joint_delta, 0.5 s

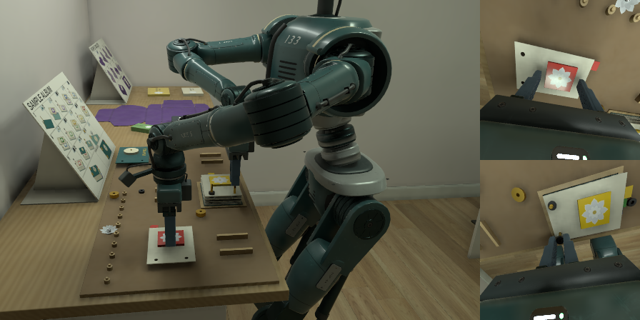R joints 85 3 -105 118 -102 79 -62, 243 45 77, 0 0 -100, -2 -100 0, 14. L joints 88 52 -111 110 80 -69 59, 410 230 44, 0 0 -100, -2 -100 0, 70. Torso joints 403. Base. Camera 414 1057 527, -17 -92 -36, -99 17 3

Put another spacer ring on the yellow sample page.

R483497479488477487498496 L494498499496495505505500 B500500500
